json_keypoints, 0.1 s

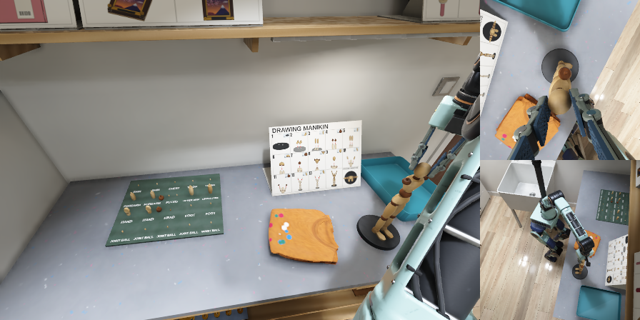R 476 -352 1111, 0 1 -100, -65 -76 0, 32. Base. Head 3 39. Camera 5 139 1493, 78 4 -63, 5 -100 0
{"arm": {"points": [476.3, -352.8, 1230.7, 492.9, -332.4, 1110.8, 459.1, -371.7, 1110.6]}, "base": [0.0, 0.0, 0.000], "head": [0.050, 0.680]}

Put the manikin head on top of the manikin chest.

{"arm": {"points": [476.4, -353.8, 1229.6, 496.3, -328.5, 1109.9, 455.8, -375.5, 1109.4]}, "base": [-0.2, -0.1, 0.000], "head": [0.052, 0.680]}
